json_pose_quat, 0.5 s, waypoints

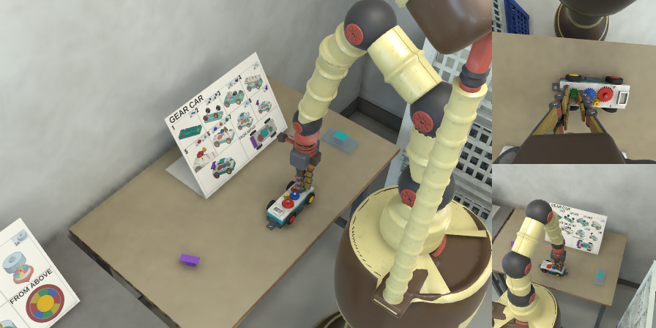R 407 -51 71, -1 0 -100, -10 99 0, 17. Base. Camera -193 903 1446, 43 -50 -75, -76 -64 -1
{"arm": {"position": [0.407, -0.051, 0.071], "rotation": [0.004, 0.051, -0.999, -0.001], "gripper": 0.017}, "base": [0.000, 0.000, 0.000]}

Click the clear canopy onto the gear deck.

{"arm": {"position": [0.411, -0.082, 0.097], "gripper": 0.057}}
